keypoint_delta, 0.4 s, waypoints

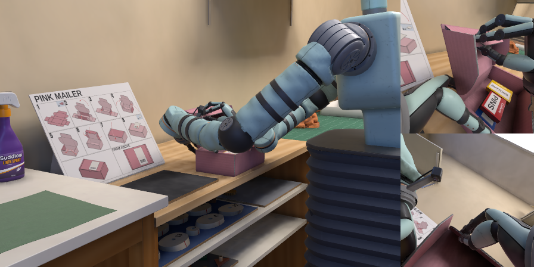R 12 263 1689, -95 16 25, -15 -99 4, 0, tips 13 35 104, 19 45 106, 7 48 105. L 21 371 1644, 75 62 25, 46 -20 -87, 81, tips 15 10 103, 17 -85 106, 3 -83 105. Base. Camera 1196, 0 19 98, 100 0 0

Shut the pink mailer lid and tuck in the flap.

R504495496505516501502516502t502521491i498483493m499491496 L501501500493503512506497488t497496501i500500500m500501500 B500500500
